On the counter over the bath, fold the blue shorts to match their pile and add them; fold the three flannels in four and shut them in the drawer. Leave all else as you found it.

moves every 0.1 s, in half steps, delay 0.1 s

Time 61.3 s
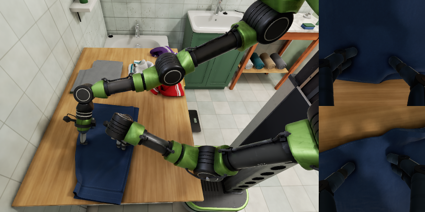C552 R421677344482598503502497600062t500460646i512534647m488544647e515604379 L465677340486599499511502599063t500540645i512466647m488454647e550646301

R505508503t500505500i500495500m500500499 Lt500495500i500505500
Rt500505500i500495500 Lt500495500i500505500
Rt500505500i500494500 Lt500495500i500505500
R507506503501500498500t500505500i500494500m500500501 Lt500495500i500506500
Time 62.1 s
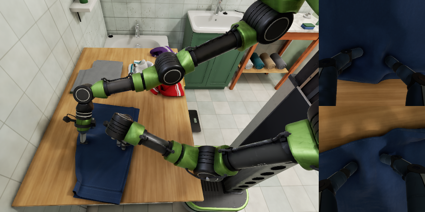C552 R421677344482598503501497600052t500465646i512522647m488546647e514604379 L465677340486599499511502599050t500533646i512477647m488455647e550646301

Ri500494500 Li500506500
R506506505t500506500i500494500 Lt500494500i500506500
Rt500506500i500494500 L501508498t500494500i500506500
Rt500506500i500494500 Lt500494499i500507499
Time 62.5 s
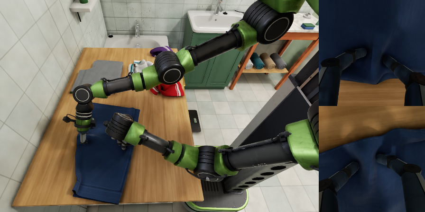C552 R421677344482598503501497600046t500468646i512515647m488546647e514603379 L465677340486599499511502599043t500529646i512482647m488454647e550646301

Rt500506500i500494500 Lt500494500i500508499
R505508503t500506499i500493499 L503506499t500494500i500508499m500499500
Rt500506499i500493499 Lt500495500i500507500
Rt500506499i500493499 Lt500494500i500506500
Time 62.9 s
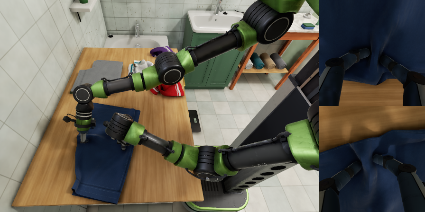C552 R421677344482598503501497600038t500472646i512509647m488545647e514603379 L465677340486599499511502599035t500524646i512489647m488455647e550646301

Ri500494500 L503508499t500494499i500507499
R507506503t500501500i500493499 Lt500493500i500509499
Rt500507498i500493497m500494500 Lt500493500i500504499
Rt500516495i500487493m500486499 Lt500498499i500505498m500501500
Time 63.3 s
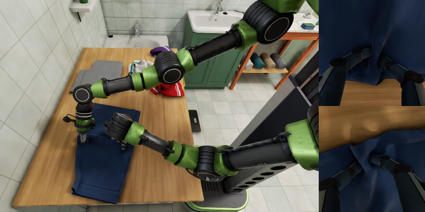C552 R421677344482598503501497600033t500475646i512505648m488545647e514603379 L465677340486599499511502599029t500519646i512491648m488455647e550646301

R505506503t500524490i500481489m500480497 L503508499t500488495i500513494m500510499
Rt500522491m500481498 Lt500480491i500520491m500517499
Rt500519492i500482491m500485498 L503506499t500476488i500523488m500520497
Rt500519493i500481491m500489499 Li500522489
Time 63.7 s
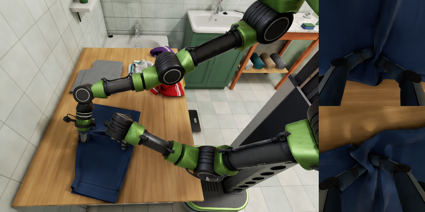C552 R421677344482598503501497600017t500483643i512502646m488532645e514603379 L465677340486599499511502599019t500513644i512494647m488461646e550646301

R505506503m500490499 Lt500481491i500523489m500513498
Rt500518492m500491498 Lt500481491i500524488
Rt500519492m500491498 L503508499
R504506500 Lt500481491m500507499
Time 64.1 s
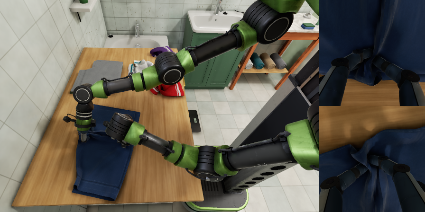C552 R421677344482598503501497600013t500485643i512502646m488528645e514603379 L464677340486599499511502599009t500509643i512493648m488473645e550646301

hold
Ri500480490
Rt500519491m500491498 Li500525488
hold
R505506503
Lt500480491
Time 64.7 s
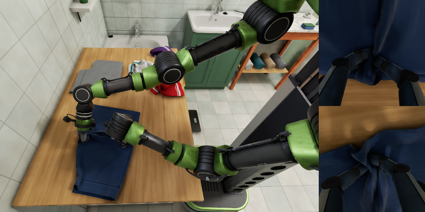C552 R421677344482598503501497600012t500486643i512502647m488527645e514603379 L464677340485599499511502599009t500509643i512493648m488473645e550646301

Lm500507499
Rt500520491 Lt500480490
hold
Lt500480489m500508498
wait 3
Lt500480490
Lm500506499
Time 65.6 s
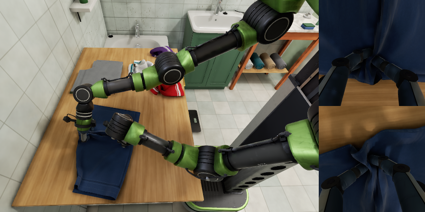C552 R421677344482598503501497600012t500486643i512502647m488527645e514603379 L464677340485599499511502599007t500507643i512493649m488475645e550646301

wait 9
R505502503 L505504498
R505498503 L505500498
R505494503 L504496497m500507499
R504490502 L504492497
R504484502m500492498 L504486497t500481490
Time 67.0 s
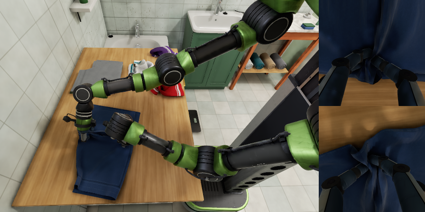C552 R422676344483598503501497600010t500487643i512503647m488525644e515605379 L464676340486599499511502599006t500507643i512492649m488476645e550646301

R504480502 L504482500t500481490m500505498
R505476503t500519491m500494499 L504478500t500481490
R505472504 L504476500t500481490m500504499
R505470504t500519491i500478488m500496499 L503472499
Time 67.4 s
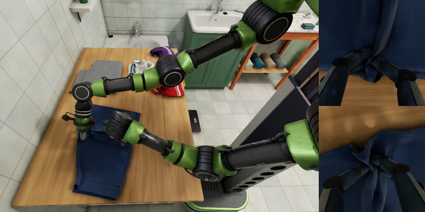C552 R421673344483598503501497600007t500489643i512504648m488521644e515606379 L465673339486599499511502599003t500506643i512492649m488479644e550646301

R503466504m500496499 L503468499
R504462502 L503464499t500481490
R502460501 L503462499
R504458502m500496499 L503460499
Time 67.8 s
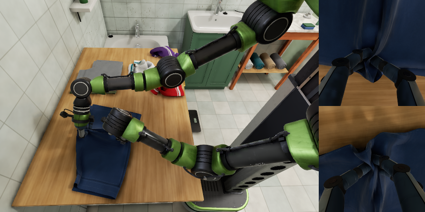C552 R422668345483598503501497600005t500491642i512505649m488520644e516608380 L465668339486599499511502599003t500505643i512492650m488479644e548645301

R503458504 L503458499t500481489
R503456504t500517492 L503458499
R503456504 L503458499
R501458503 L504460497
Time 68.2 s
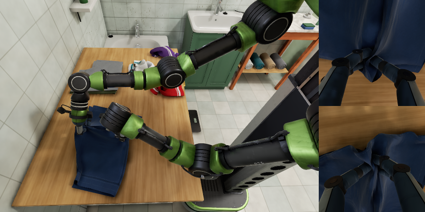C552 R422661345483598503501497600004t500491642i512505649m488519644e517609380 L465661339486599499511502599003t500505643i512491650m488479644e546644302

R501460503m500496499 L504462497
R501464503 L503468499
R503468504 L503472499
R502476501 L503478499
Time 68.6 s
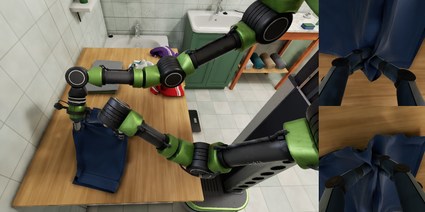C552 R422655345483598503501497600004t500492642i512506649m488519644e516608380 L464655339486599499511502599003t500505643i512491650m488480644e544642302

R502482501 L503484499
hold
hold
hold
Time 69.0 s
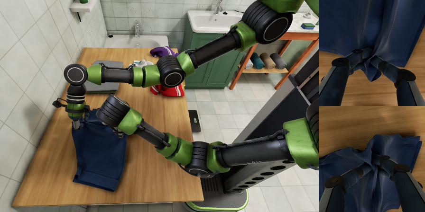C552 R422653345483598503501497600004t500492642i512506649m488519644e516607380 L464653339486599499511502599003t500505643i512491650m488480644e543641302

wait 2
R502490501 L504492502
R502480501e496478500 L504482502e497482501
R502466501e497462501 L502468501e498468499
R502452501e497448501 L502454501e498452499
R502440501e496440500 L504444500e496446500
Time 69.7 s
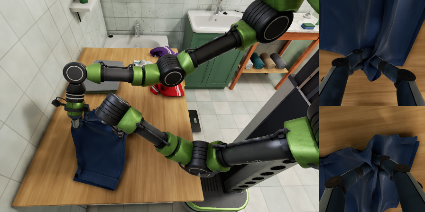C552 R422651345483598503501497600004t500492642i512506649m488519644e516605380 L464650339486599499511502599003t500505643i512491650m488480644e542639302

R502434501e496438500 L504436500e493444501
R502436501e496440500 L503438499m500503498e493444501
R502442501e496442500 L502442501e496446500
R502446501e496442500 L502446501m500503499e496448500
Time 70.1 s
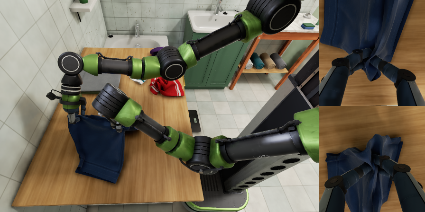C552 R422640345483598503502497600004t500492642i512506649m488519644e516597380 L464641339486599499511502599002t500505643i512491650m488480644e542630303

R502448501e496442500 L504450502e498448499
R504450502e496442500 L504452500e500448500
R504448502e497440501 L504450500e500446500
R504444500e496440500 L504446500e498444499
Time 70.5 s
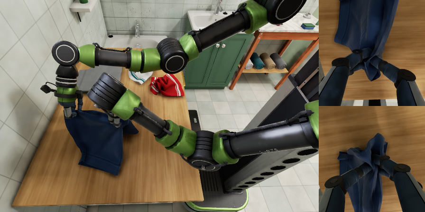C552 R421632345483598503502497600004t500492642i512506649m488519644e516588380 L464632339486599499511502599002t500505643i512491650m488481644e542621303

R502442501e496438500 L503444499e496444500
R502446501e496440500 L502446501e497446501
R502446501e496440500 L502448501e497446501
R502446501e496440500 L504448502e498446499
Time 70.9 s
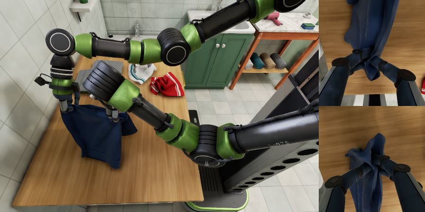C552 R422623345483598503502497600004t500492642i512506649m488519644e516579380 L464623339486599499511502599002t500505643i512492650m488481644e542612303

R504444500e496440500 L504446500e498446499
R504444500e496440500 L504446500e498446499
R504446500e496440500 L504446500e498446499
R502446501e496438500 L504446500e498446499
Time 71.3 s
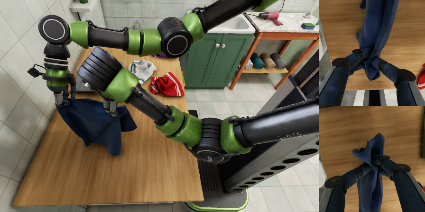C552 R422614345483598503502497600004t500492642i512506649m488519644e516570380 L464614339486599499511502599002t500505643i512492650m488481644e542604303

R502448501e496438500 L504448500e498446499
R502452501e496440500 L502454501e500448500
R504462502e497448501 L502464501e501454498
R504476502e497464501 L504478500e501470498
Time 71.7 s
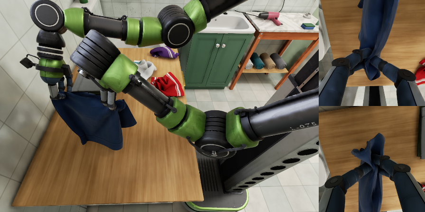C552 R421605345483598503502497600003t500492642i512506649m488519644e516561380 L464605339486599499511502599002t500505643i512492650m488481644e542595303

hold
L504496500
hold
hold
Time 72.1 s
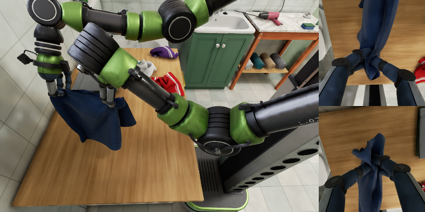C552 R422603345483598503501497600003t500492642i512506649m488519644e516558380 L465603339486599499511502599002t500505643i512492650m488481644e543591302

hold
hold
hold
hold
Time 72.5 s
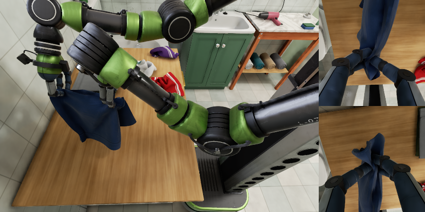C552 R422603345483598503501497600003t500492642i512506649m488519644e516558380 L464603339486599499511502599002t500505643i512492650m488481644e543591302

hold
hold
hold
hold
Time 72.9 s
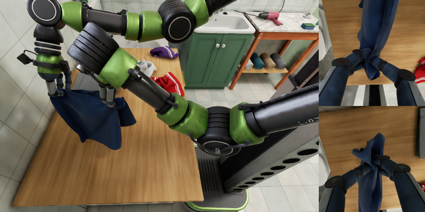C552 R422603345483598503501497600003t500492642i512506649m488519644e516558380 L464603339486599499511502599002t500505643i512492650m488481644e543591302

hold
hold
hold
hold
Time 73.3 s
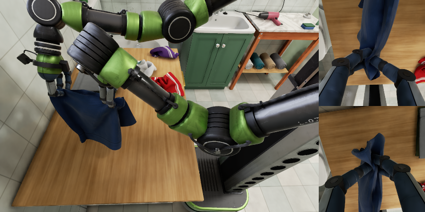C552 R422603345483598503501497600003t500492642i512506649m488519644e516558380 L464603339486599499511502599002t500505643i512492650m488481644e543591302

hold
hold
hold
hold
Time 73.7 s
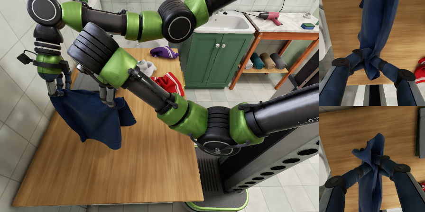C552 R422603345483598503501497600003t500492642i512506649m488519644e516558380 L464603339486599499511502599002t500505643i512492650m488481644e543591302

hold
hold
hold
hold
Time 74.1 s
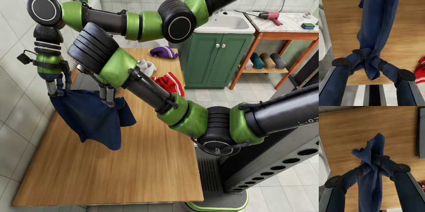C552 R422603345483598503501497600003t500492642i512506649m488519644e516558380 L464603339486599499511502599002t500505643i512492650m488481644e543591302

hold
hold
hold
hold
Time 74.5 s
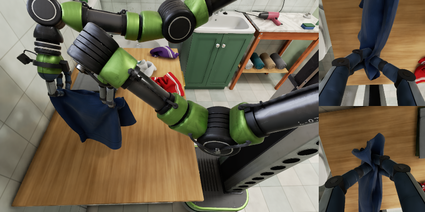C552 R422603345483598503501497600003t500492642i512506649m488519644e516558380 L464603339486599499511502599002t500505643i512492650m488481644e543591302

hold
hold
hold
hold
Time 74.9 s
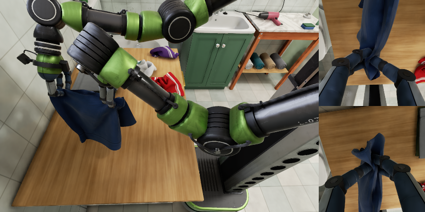C552 R422603345483598503501497600003t500492642i512506649m488519644e516558380 L464603339486599499511502599002t500505643i512492650m488481644e543591302

hold
hold
hold
hold
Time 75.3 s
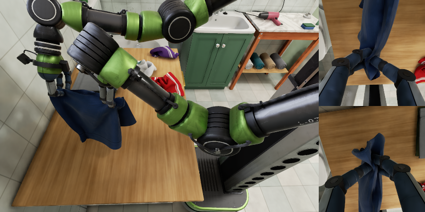C552 R422603345483598503501497600003t500492642i512506649m488519644e516558380 L464603339486599499511502599002t500505643i512492650m488481644e543591302

R502496510497502501500 L500498509496502503500
R501498521495502502500 L498500519493504505500
R498500532492504503500 L497500530489504508500
R496500540492504503500 L497500534487506509500
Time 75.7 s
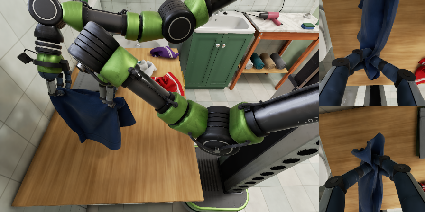C552 R421603346482598502502498600003t500492642i512506649m488519644e516559381 L464603340485599498512504599002t500505643i512492650m488481644e543591303

R496500545490506502500 L495502538484506510500
R495500547490506502500 L493504537481508511500
R496502549489508504500 L495504538481508513500
R496502549488508506500 L493504537481510513500
